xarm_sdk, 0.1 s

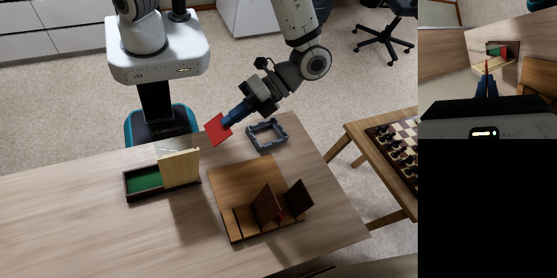R 497 157 241, 12 -80 -59, -3 59 -80, 3. Base. Camera 818 1 709, -51 18 -84, 26 97 5
arm.set_servo_cartesian([497.2, 157.5, 241.0, -126.4, 2.7, -173.5])
arm.set_gripper_position(24)
base.move(0.0, 0.0, 0.0)

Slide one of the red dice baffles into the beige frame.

arm.set_servo_cartesian([489.7, 143.7, 231.4, -124.7, 2.4, -173.6])
arm.set_gripper_position(30)
base.move(0.2, 0.0, 0.0)
